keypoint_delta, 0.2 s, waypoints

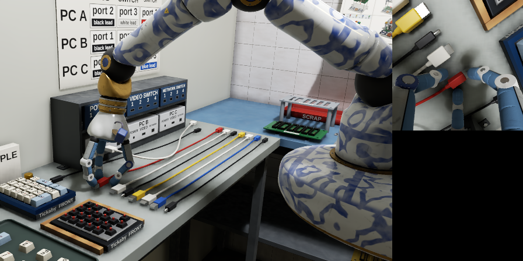R -185 366 798, -11 98 -16, -99 -10 8, 35, tips 0 -25 146, 22 13 146, -22 13 146. Base. Camera 383, 2 29 96, 100 -6 0

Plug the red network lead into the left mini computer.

R500503500496499501505500499t500502500i497499500m502499500 B500500500
